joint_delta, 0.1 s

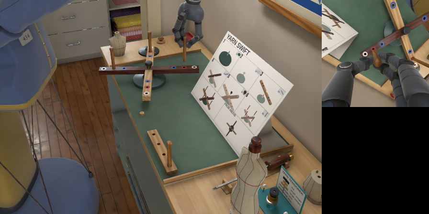R joints 120 1 -115 85 -69 38 23, 746 161 196, -12 0 -99, -86 49 10, 0, tips 0 -13 176, 15 15 178, -15 4 176. Torso joints 584. Camera 760 -1192 862, -8 80 -60, 100 8 -2

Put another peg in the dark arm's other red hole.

R496501499501502495501501t500506498i500492497m500500500
